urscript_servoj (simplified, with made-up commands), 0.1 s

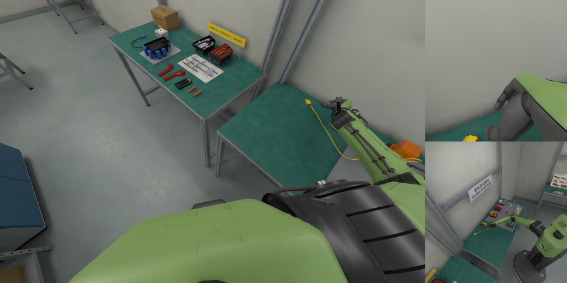R joints -7 63 76 -31 134, 513 -667 77, 79 -4 -61, 5 -99 14, 18, tips 15 24 124, 15 71 125, 7 43 74, -10 40 66. Torso joints 667. Base. Camera 115 -13 595, 48 -9 -87, -18 -98 0
servoj([-0.1155, 1.0985, 1.3326, -0.5445, 2.3326])
rq_move(208)
set_thumb([0.015, 0.024, 0.124])
set_index([0.015, 0.071, 0.125])
set_middle([0.007, 0.043, 0.074])
set_ring([-0.010, 0.040, 0.066])
set_torso([0.667])
set_base([0.000, 0.000, 0.0000])

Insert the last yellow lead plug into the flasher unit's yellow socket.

servoj([0.0206, 0.9609, 1.3332, -0.7389, 2.2154])
rq_move(207)
set_middle([0.007, 0.044, 0.073])
set_base([0.000, 0.000, 0.0002])
